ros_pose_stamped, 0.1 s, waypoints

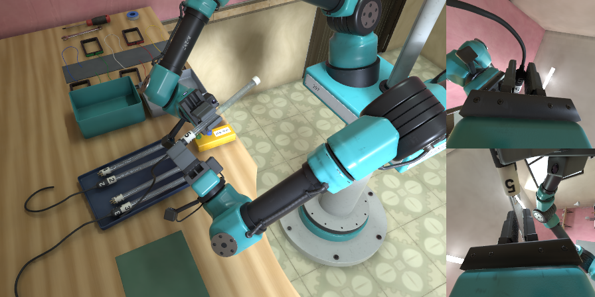R 676 42 286, 2 88 48, -35 45 -82, 13. L 767 64 254, 31 -78 53, 19 60 78, 19. Camera 907 518 811, -31 -57 -76, -87 49 0
right_pose: {position: {x: 0.6757, y: 0.0420, z: 0.2863}, orientation: {x: -0.502, y: 0.100, z: 0.145, w: 0.847}}
right_gripper: {position: 0.0133}
left_pose: {position: {x: 0.7669, y: 0.0644, z: 0.2544}, orientation: {x: 0.445, y: 0.185, z: -0.013, w: 0.876}}
left_gripper: {position: 0.0188}

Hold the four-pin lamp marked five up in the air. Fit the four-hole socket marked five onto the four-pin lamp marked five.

right_pose: {position: {x: 0.6799, y: 0.0424, z: 0.2850}, orientation: {x: -0.503, y: 0.103, z: 0.141, w: 0.846}}
right_gripper: {position: 0.0000}
left_pose: {position: {x: 0.7595, y: 0.0618, z: 0.2572}, orientation: {x: 0.445, y: 0.176, z: -0.017, w: 0.878}}
left_gripper: {position: 0.0000}
